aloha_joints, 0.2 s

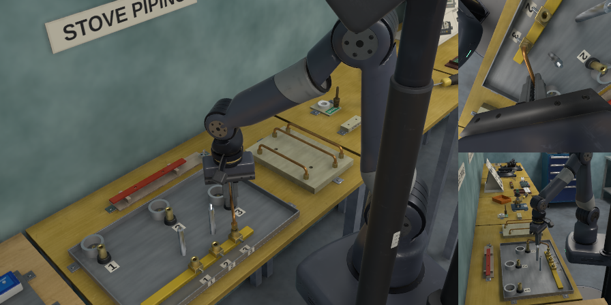R joints -42 21 104 -1 56 63, 327 240 76, 0 -1 -100, 35 94 -1, 5. Torso joints 463. Base. Camera -467 599 842, 74 -34 -59, -45 -89 -5
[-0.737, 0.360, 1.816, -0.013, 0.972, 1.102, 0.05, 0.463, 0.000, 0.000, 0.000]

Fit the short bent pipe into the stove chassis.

[-0.736, 0.375, 1.824, -0.013, 0.949, 1.101, 0.00, 0.463, 0.000, 0.000, 0.000]
